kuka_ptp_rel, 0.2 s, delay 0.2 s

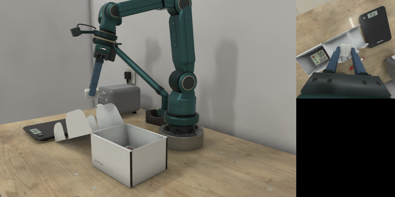R joints 18 -1 105 -5 61 -168, 242 -139 186, 22 -15 -96, -46 -88 4, 35. Camera 592 525 318, -64 -74 -21, -76 65 0

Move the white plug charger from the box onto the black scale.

PTP_REL {A1 6.42, A2 8.27, A3 -7.00, A4 0.07, A5 -1.31, A6 0.83}
GRIP(24.2)
